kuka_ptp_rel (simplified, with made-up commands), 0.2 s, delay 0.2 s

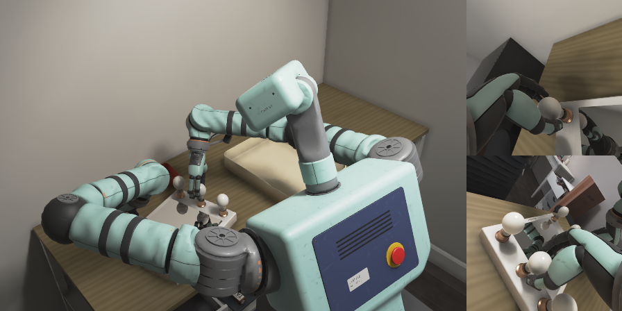R joints 100 24 -59 49 143 -108 -52, 616 20 91, -1 1 -100, -64 77 1, 42, tips 12 12 104, 18 67 105, 3 67 105. L joints 109 69 -94 111 97 -112 166, 603 263 93, 1 -1 -100, -53 -85 0, 43, tips 13 -11 104, 17 -67 106, 3 -67 105. Torso joints 51. Base. Camera -345 524 995, 68 -44 -59, -57 -82 -4

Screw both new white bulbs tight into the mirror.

R: PTP_REL {A1 0.02, A2 -0.10, A3 0.02, A4 -0.21, A5 -0.02, A6 -0.03, A7 -0.10}
R: GRIP(14.1)
R: SET_thumb({thumb_x 0.8, thumb_y -3.9, thumb_z -0.6})
R: SET_index({index_x 0.0, index_y 3.4, index_z -0.6})
R: SET_middle({middle_x 0.5, middle_y 6.0, middle_z 0.2})
L: PTP_REL {A1 0.06, A2 0.05, A3 0.01, A4 0.08, A5 0.09, A6 -0.09, A7 0.05}
L: GRIP(14.3)
L: SET_thumb({thumb_x 0.3, thumb_y 4.6, thumb_z -0.6})
L: SET_index({index_x 0.1, index_y -3.8, index_z -0.7})
L: SET_middle({middle_x 1.0, middle_y -6.0, middle_z 0.2})
